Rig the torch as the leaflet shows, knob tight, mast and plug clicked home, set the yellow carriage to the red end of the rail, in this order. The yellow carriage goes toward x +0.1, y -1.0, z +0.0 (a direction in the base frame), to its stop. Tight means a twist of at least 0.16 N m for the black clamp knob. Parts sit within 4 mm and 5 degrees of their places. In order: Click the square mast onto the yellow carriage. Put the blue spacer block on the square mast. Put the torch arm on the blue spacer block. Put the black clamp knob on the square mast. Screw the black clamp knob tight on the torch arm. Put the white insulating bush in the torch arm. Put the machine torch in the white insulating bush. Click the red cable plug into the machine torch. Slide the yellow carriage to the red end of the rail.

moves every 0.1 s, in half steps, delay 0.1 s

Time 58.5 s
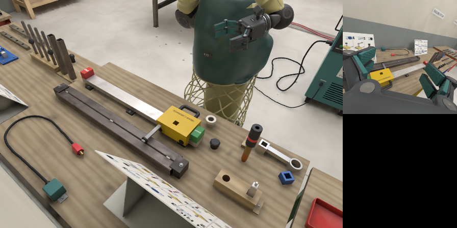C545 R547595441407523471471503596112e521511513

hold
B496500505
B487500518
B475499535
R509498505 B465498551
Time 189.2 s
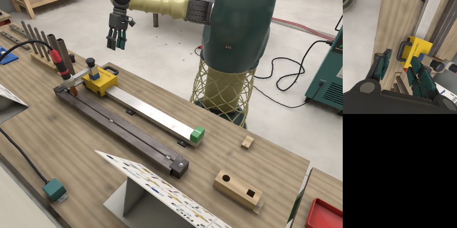C545 R432643515479593470445464425050e424632642

done
